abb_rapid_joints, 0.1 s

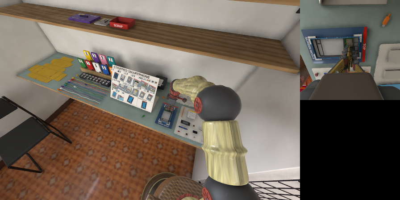R joints -33 26 27 80 0 46 -66, 561 346 834, 1 1 -100, 99 15 1, 0. Torso joints 130. Camera 35 229 1614, 53 32 -79, 52 -86 0
MoveAbsJ [-32.9,25.7,27.5,79.9,0.4,46.4,-66.0], vmax, fine, tool0;
g_MoveTo 0.0;
Set_torso [129.5];

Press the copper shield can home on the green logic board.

MoveAbsJ [-33.0,24.4,27.2,80.5,0.2,47.2,-65.8], vmax, fine, tool0;
